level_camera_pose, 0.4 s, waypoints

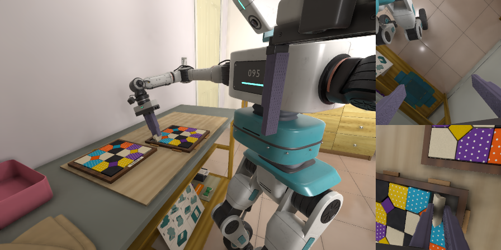R -170 332 785, 30 94 -16, -83 34 44, 19. L 153 99 184, 0 100 0, 38 0 -92, 128. Base. Camera 1180, -1 34 94, 100 4 0
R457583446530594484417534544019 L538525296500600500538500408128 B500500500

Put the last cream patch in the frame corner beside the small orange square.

R457585446509600495412510547013 L539525296
